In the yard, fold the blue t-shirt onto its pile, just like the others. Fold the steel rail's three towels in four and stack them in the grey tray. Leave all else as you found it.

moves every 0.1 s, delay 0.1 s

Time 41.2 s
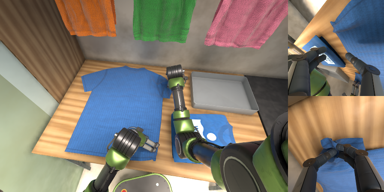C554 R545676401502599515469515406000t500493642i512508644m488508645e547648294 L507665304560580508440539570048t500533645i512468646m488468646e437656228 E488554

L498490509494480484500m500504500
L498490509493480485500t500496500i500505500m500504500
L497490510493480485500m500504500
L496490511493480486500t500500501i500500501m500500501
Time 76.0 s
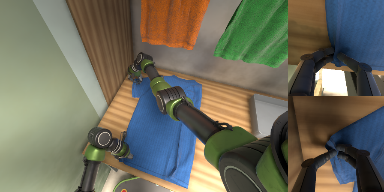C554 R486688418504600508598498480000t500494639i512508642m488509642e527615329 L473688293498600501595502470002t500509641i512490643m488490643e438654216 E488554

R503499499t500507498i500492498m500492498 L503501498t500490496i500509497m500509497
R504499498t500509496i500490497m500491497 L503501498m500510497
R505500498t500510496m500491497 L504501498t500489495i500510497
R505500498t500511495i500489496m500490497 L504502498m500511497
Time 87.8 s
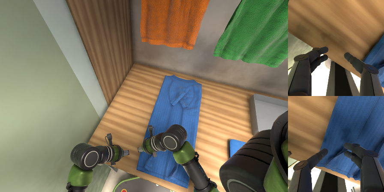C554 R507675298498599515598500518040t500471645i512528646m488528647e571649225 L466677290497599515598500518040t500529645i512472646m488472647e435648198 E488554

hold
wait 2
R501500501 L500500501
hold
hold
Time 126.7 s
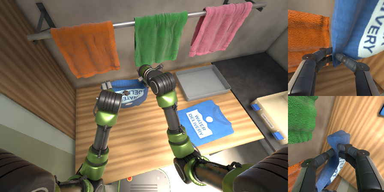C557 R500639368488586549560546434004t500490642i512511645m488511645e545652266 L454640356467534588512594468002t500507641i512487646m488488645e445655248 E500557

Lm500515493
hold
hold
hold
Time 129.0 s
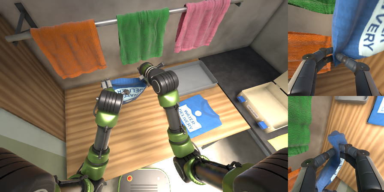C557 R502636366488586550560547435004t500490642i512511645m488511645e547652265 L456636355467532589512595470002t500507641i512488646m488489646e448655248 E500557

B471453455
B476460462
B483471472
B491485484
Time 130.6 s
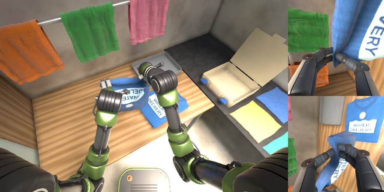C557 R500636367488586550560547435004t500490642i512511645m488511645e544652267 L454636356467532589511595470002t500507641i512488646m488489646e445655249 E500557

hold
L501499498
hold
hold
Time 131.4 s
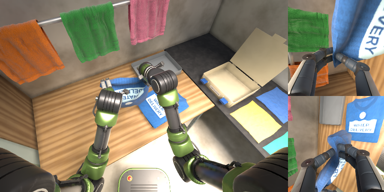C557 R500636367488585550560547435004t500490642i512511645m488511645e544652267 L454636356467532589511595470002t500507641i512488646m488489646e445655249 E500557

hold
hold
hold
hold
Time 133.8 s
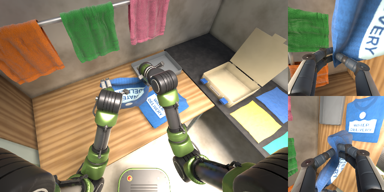C557 R500636367488585550560547435004t500490642i512511645m488511645e544652267 L454636356467532589511595470002t500507641i512488646m488489646e445655249 E500557

hold
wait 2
R502499500 L502499500500500497500
R504499501499500499500 L504499501499500494500
R506498503498500498500 L506499502498500489500
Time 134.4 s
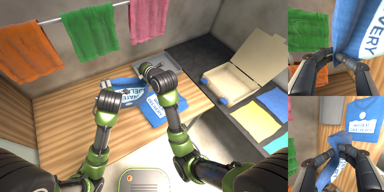C557 R500636368488585550560547435004t500490642i512511645m488511645e544652267 L454636356467532589513595470002t500507641i512488646m488489646e445655249 E500557

R508498505497500497500 L508499504498500485500
R509498507497501496500 L509499505498500482500
R510499507496501496500 L510498505498500481500
R510499507496501496500 L510498505497501481500t500485493
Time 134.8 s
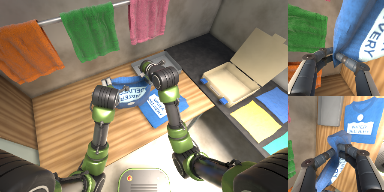C557 R503636369491588548561543433004t500490642i512511645m488511645e543651270 L457636358473539588528591468002t500507641i512488646m488489646e446655252 E500557

R510499507496500496500 L510498505497501481500
R511499507497500496500 L510498505497502480500
R511499507497501496500 L510499504498502480500
R511498507497501496500 L510498505498502480500
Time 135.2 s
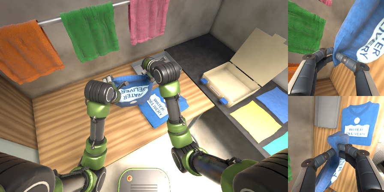C557 R506636372495590544562537431004t500490642i512511645m488511645e543650275 L460636360483547586546581464002t500507642i512488646m488489646e446655256 E500557

R511499508496501496500 L510498505498502481500
R511499508496500496500 L511498505498503481500
R512499509496500496500t500516493m500486494 L511499505498504481500
R512499509496500496500 L511499505499504481500
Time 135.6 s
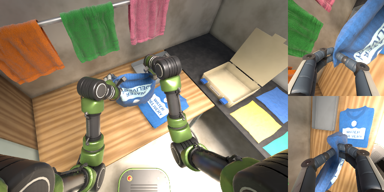C557 R510636375499592540563531429004t500490642i512511645m488511645e542648279 L464636361496552585561569461002t500507642i512488646m488489646e446654259 E500557

R512498509496501495500 L512499506499504481500
R513498509496501495500 L513499506499504481500
R513498510496501495500 L513499506499505481500
R514499510495500495500 L513499506499506481500
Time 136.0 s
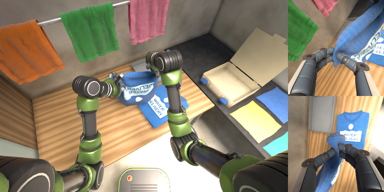C557 R514635378504593535564525427003t500491642i512511645m488512645e542646284 L468636364511553584572554457002t500507642i512489646m488489646e445654260 E500557

R515499511495500495500 L514499507499506481500
R516499512495500495500 L516500507499506481500i500515493
R517499514494500495500 L518500507499507481500
R519499516494499494500i500485493 L520499508499508482500
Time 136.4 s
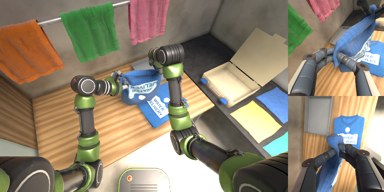C557 R518635382509595530565517426003t500491642i512512646m488512645e542643289 L473636366527550582579537451002t500508642i512489646m488489645e444654260 E500557

R521499518493499493500 L522499509499509483500
R524499521492498493500m500485493 L526499510498510484500
R527499524491497492500 L531500511497510485500
R529499527490496492500 L535499511496511489500
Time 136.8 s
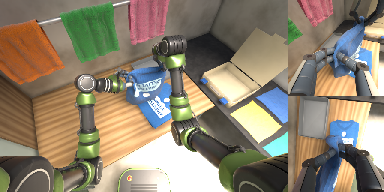C557 R525635388516596522567506426003t500491642i512512646m488512645e542639296 L481636369544545577579521442002t500508642i512489646m488489645e444654263 E500557

R530499528490495492500 L538499511494510494500
R530499529490494492500 L540498510491509499500
R530499529490493492500 L542498509488508502500
R528499528490492492500m500484493 L541498508486507505500
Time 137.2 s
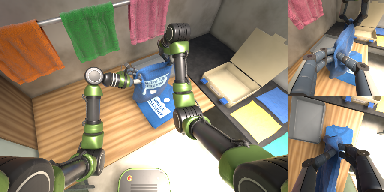C557 R535636397524596512571491430003t500491642i512512646m488512646e544631306 L493636373555548568574511433001t500508642i512489646m488489645e445652270 E500557

R525499526491491493500 L540498506484505507500
R522499523492490493500 L538497505483503507500
R520498521493490494500 L536497504482501507500
R518498520494490494500 L534497504482500507500
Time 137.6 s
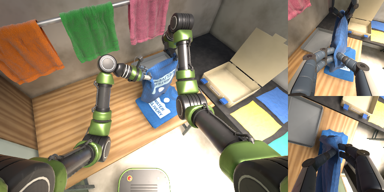C557 R543636405531595504576478439003t500492642i512512646m488512646e547622316 L506636375554563556569504428001t500508642i512489646m488489645e450647283 E500557

R517498519494491494500 L532497503482499506500
R515499518495490494500 L531497503482498505500
R514499517495490494500 L531497503482498504500
R512499516495490495500 L531498503481497504500
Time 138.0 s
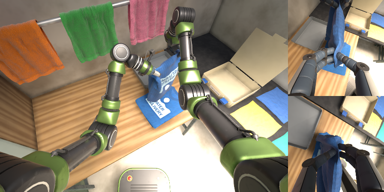C557 R549636412536593501581469449003t500492642i512512646m488512646e548614322 L516636376549576542570494429001t500508642i512489646m488489645e456641293 E500557

R512499515495490495500 L531498503481496503500
R511499514496490494500 L531498503481495501500
R511499514496489494500 L530498503482495500500
R510499513497489494500 L530498503482494499500
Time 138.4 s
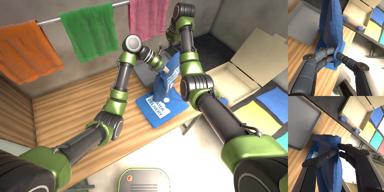C557 R553636417542591500583462461003t500492642i512512646m488512646e549606327 L527636377545585527574482435001t500508642i512489645m488489645e463634301 E500557

R510498513497489494500 L530498503483493498500
R509499512497488494500 L530498503483492497500
R509498512497488494500 L530498504483492496500
R508499511497488494500 L531499504484491495500
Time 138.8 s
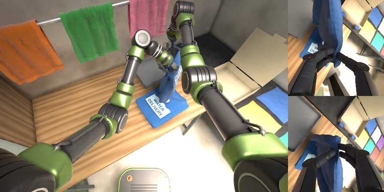C557 R556636422548588502585455473003t500492642i512511645m488512646e549598330 L536636378545589513578469446001t500508642i512489645m488489645e468628306 E500557

R508499511497488494500 L531499505484491494500
R507499510498488494500 L531499505485490493500
R507498509498487493500 L531499505486489492500
R507499508499487493500 L531499505487488491500
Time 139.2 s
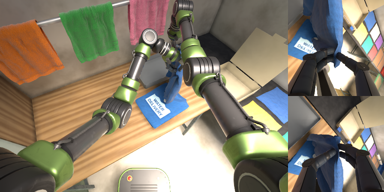C557 R559636426553585506584448486003t500492642i512511645m488512646e549590333 L547636380549587501580455461001t500508642i512489645m488489645e472623310 E500557

R507499507499487493500 L531500505488488490500
R507498506499487493500 L531500505489488490500
R506499505499486493500 L531499506490487489500
R506498505500486493500 L532500506491487489500
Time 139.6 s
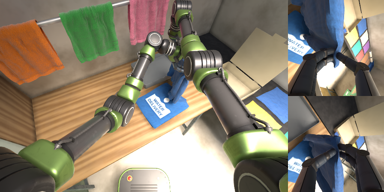C557 R562636430558580513581442499003t500492642i512511645m488512646e549585335 L558636382558582497579443479001t500508642i512489645m488489645e475621311 E500557

R506499504500486494500 L531500506492486488500
R506499503500486494500 L531500507493486488500
R507499502501486494500 L532500507494486488500
R507499501501486493500 L532499507495486488500
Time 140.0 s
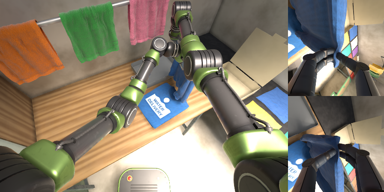C557 R564636432561576522576436511002t500492642i512511645m488512646e548584335 L568636385568573499573432496001t500508642i512490645m488489645e477620310 E500557

R507499501501486493500t500515493 L532500507496485488500
R506499500502486493500 L531500508497485487500
R506499500502486493500 L531500508498484487500
R506499500502486494500 L530500509499484487500
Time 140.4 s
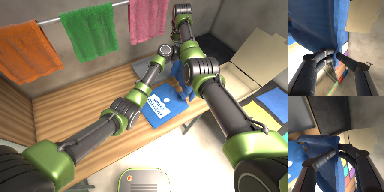C557 R567636434562571533569431522002t500492642i512511645m488512646e549591333 L579636388577564507563423511001t500508642i512490645m488489645e480621308 E500557

R507499500502486494500 L531500509499484488500
R507499499503486494500 L530500510500484488500
R507499499503487494500 L529500510501485488500
R506499498503489495500 L525500508501486490500
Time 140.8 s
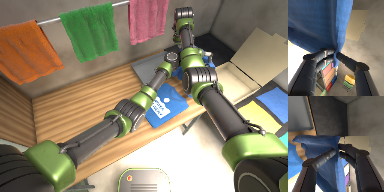C557 R569636435560566544560426530002t500492642i512511645m488512646e550599330 L590636392582553520549416522001t500508642i512490645m488489645e485620306 E500557

R504499498502491496500 L519500507501489492500
hold
R500499498501497498500
R499498498
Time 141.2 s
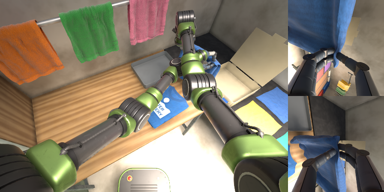C557 R571636435558563551554423534002t500492642i512511645m488512646e550605327 L596636395584546529540412526001t500508642i512490645m488489645e489617305 E500557

L499498498
hold
L499498497500499500500
hold
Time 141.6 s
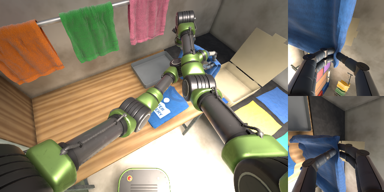C557 R571636435559562552553422534002t500492642i512511645m488512646e550606327 L596636395584546530539412526001t500508642i512490645m488489645e490617305 E500557

hold
hold
L498498498
hold
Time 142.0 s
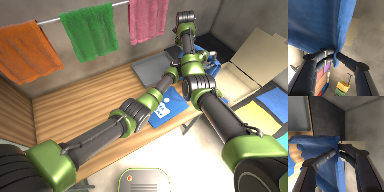C557 R571636435559563552553422534002t500492642i512511645m488512646e550606327 L596636395583546530539412527001t500508642i512490645m488489645e490617305 E500557

hold
R498498498
hold
R497498498
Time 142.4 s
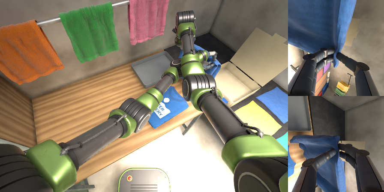C557 R571636435559563552553422534002t500492642i512511645m488512646e550606327 L596636395583546530539412527001t500508642i512490645m488489645e490617305 E500557

hold
hold
hold
R499498498
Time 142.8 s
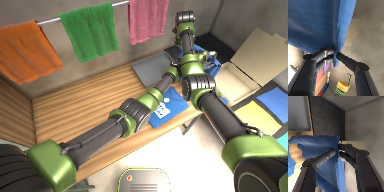C557 R571636435559563552553422534002t500492642i512511645m488512646e550606327 L596636395583546530539412527001t500508642i512490645m488489645e490617305 E500557

hold
hold
hold
hold
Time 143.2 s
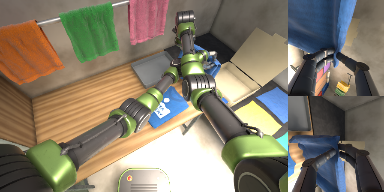C557 R571636435559563552553422534002t500492642i512511645m488512646e550606327 L596636395583546530539412527001t500508642i512490645m488489645e490617305 E500557

hold
hold
hold
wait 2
R497504497 L497503497
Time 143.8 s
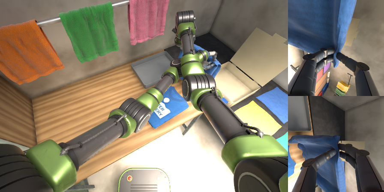C557 R571636435559563552553422534002t500492642i512511645m488512646e550606327 L596636395583546530539412527001t500508642i512490645m488489645e490617305 E500557

R496509496 L495509496
R491516494499500501500 L491516493
R487520491 L487521490499501501500
R482522488499499502500 L482522487499501502500
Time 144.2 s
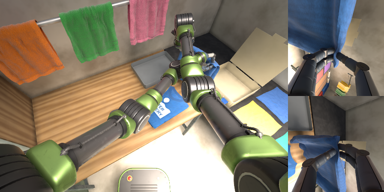C557 R569640434558563551554423534002t500492642i512511645m488512646e550607326 L595640394583546530539412527001t500508642i512490645m488489645e489618304 E500557

R479521485499499502500 L478520485499501503500
R477519484499499502500 L476519484498500503500
R477518484499500502500 L476518484
R477519484499500502500 L477518484498500502500
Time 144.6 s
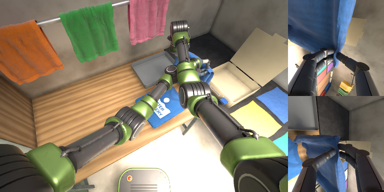C557 R563647430556565551555424535002t500492642i512511645m488512646e548612323 L589647390582549529542414528001t500508642i512490645m488489645e485625300 E500557

R477520484499500502500 L477519484499500503500
R478520485499500502500 L478520484499501503500
R478521485499500502500 L478520485499501503500
R478521485499499502500 L478520485498501502500
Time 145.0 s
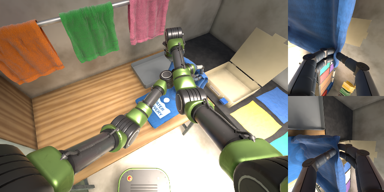C557 R556654426555567550557426536002t500492642i512511645m488512646e545617319 L582654386580552528545415529001t500508642i512490645m488489645e479633295 E500557

R478521485499499502500 L478521485498500502500
R479521485499499502500t500515492 L478521485498500502500
R478521485498500502500 L478521485499500503500
R479521485498500502500 L479521485499500503500
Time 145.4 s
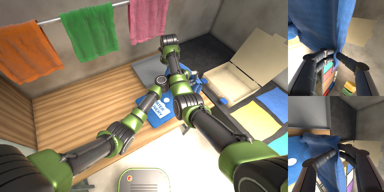C557 R549661421553569550558428537002t500492642i512511645m488512646e543622316 L575661381579555527547417531001t500507642i512490645m488489645e474638290 E500557

R479521486499500502500 L479522485499500503500
R479522485499499502500 L479522485498501503500
R479522486499499502500 L479522486
R479522486499500502500i500485494 L479521486499500502500
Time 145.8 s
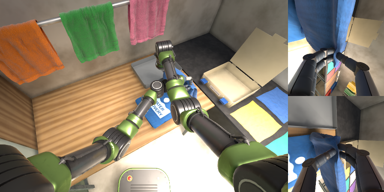C557 R543668417551571549560430539002t500492642i512511645m488512646e541625312 L568668377577558526550419532001t500507642i512490645m488489645e470642285 E500557

R479522486499500502500 L479522485499500502500
R479521485499500502500 L480522485499500503500
R479522485 L480522485498501503500
R480522485499499502500 L480522486498501503500
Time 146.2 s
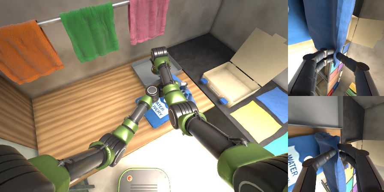C557 R536676413550572548561432539002t500492642i512511645m488512646e539627309 L562676373576560525552421532001t500507642i512490645m488489645e465646280 E500557

R479522486499499502500 L479522486498500503500
R480522486499499503500 L479522486498500504500
R480522486498500503500 L479522485498500505500
R479521485498500503500 L480521486497501506500
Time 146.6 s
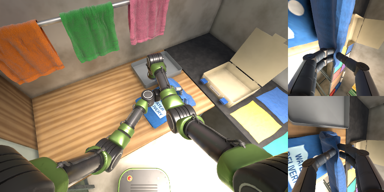C557 R530683409548574547563433541002t500492642i512511645m488512646e537630306 L555683369573564524555424534001t500507642i512490645m488489645e462648276 E500557

R479521486498500503500 L480521486497501506500
R480522485498499503500 L480522486497501506500
R480522486499499503500 L480522486497500506500
R479522485499499503500 L480521486497500506500
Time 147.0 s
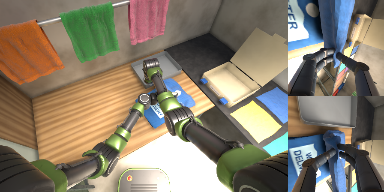C557 R523690405545576546565436542002t500492642i512511645m488512646e535631304 L549691365569569521560429536001t500507642i512490645m488489645e459650272 E500557

R480522485498500503500 L480521486496500507500
R480521486498500504500 L480522486496501507500
R479521486498499504500 L480522486496501507500
R479521486498499504500 L480522486496501507500
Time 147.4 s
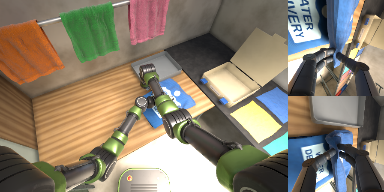C557 R516698401543579544567439543002t500492642i512511645m488512646e533632303 L542698361564575518566435538001t500507642i512490645m488489645e456651269 E500557

R479521485498499504500 L480521486496501507500
R479520485498499504500 L479521485496501508500
R479520485498499504500 L479520485496501508500
R479520485498500504500 L479520485496500508500
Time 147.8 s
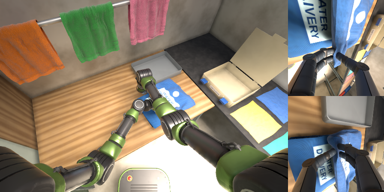C557 R510705396539581543569443545002t500491642i512510645m488512646e532633301 L535705356558580514571442540001t500507642i512490645m488489645e454652266 E500557

R479520485498500504500 L479520485496500508500
R478519485498500504500 L479520485496501509500
R478519485498499504500t500516492 L479519485496501509500
R478519485498499505500 L479519485495501509500
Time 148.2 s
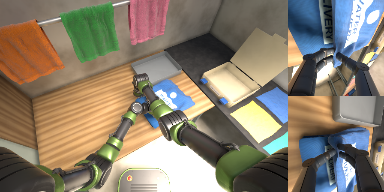C557 R503712392536584541571447546002t500491642i512510645m488512646e529632301 L528712352550586510576451542001t500507642i512489645m488489645e452653263 E500557

R479518485498499505500 L479518485495501509500
R481515486498499505500 L481515487495501509500
R485511489498499504500 L485512489496501508500
R491506492 L491507492
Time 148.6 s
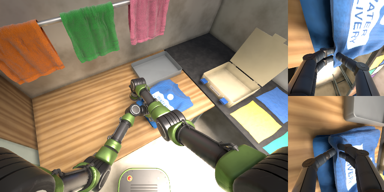C557 R496718388531586540573452548002t500491643i512510645m488511645e527632301 L522718348542591505581461544001t500507642i512489645m488489645e450654260 E500557

R496503495499500501500
hold
hold
R500499499
hold
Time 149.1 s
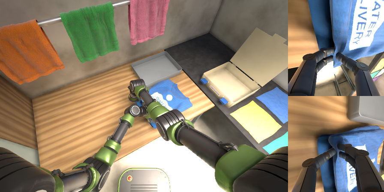C557 R494719387530587539574453549002t500491643i512510645m488511645e526631301 L520719346539592503582464544001t500507642i512489645m488489645e450654260 E500557

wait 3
R502499499
L501500499
hold
hold
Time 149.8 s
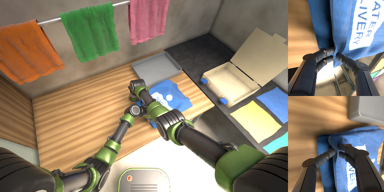C557 R494719387530587539574453549002t500491643i512510645m488511645e526631301 L520719346539592503582464544001t500507642i512489645m488489645e450654260 E500557

hold
hold
R500499499
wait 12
R498502497500500501500 L497502497500500499500
R495505495499500502500 L494505495501500499500
R492507493 L492508493502500498500
R492508493498499503500 L491509493502500497500
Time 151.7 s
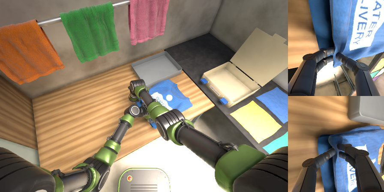C557 R494720386529588538574454549002t500491643i512510645m488511645e526631301 L519720346539592503582463544001t500507642i512489645m488489645e449654259 E500557

R492508494 L492509494502500497500
R494507495499500503500 L493509495501500497500
R496504496499500502500t500508496i500493497m500492497 L495506496t500494496i500507496m500507496
R498502497t500492501i500508500m500506500 Lt500510502i500493500m500493500
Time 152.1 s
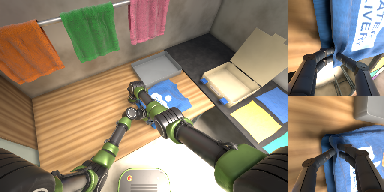C557 R491723385527589537575456550002t500491643i512510645m488511645e525629302 L517723344542590505581460543001t500507642i512489645m488489645e448654257 E500557

Rt500481502i500517501m500516501 Lt500522503i500483501m500483501
Rt500479502i500519501m500518501 L500499498t500523504i500482502m500482502
Ri500514501m500514501 Lt500517502i500487501m500487501
Rt500494501i500506501m500506501 Lt500506501i500494500m500495500
